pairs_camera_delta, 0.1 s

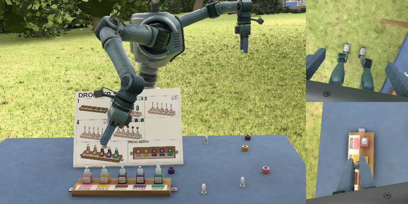R -158 126 1284, -45 88 14, -15 -24 96, 10. L 454 -265 1971, 4 97 25, -8 25 -96, 110. Base. Camera 612, -4 -97 -25

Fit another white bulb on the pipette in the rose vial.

R: position x=-48 y=+24 z=+15 rotation rx=+0.4 ry=+8.7 rz=+2.3 grip=-10 | L: position x=+0 y=+0 z=+0 | base forward=+0 left=+0 turn_left=+0.0
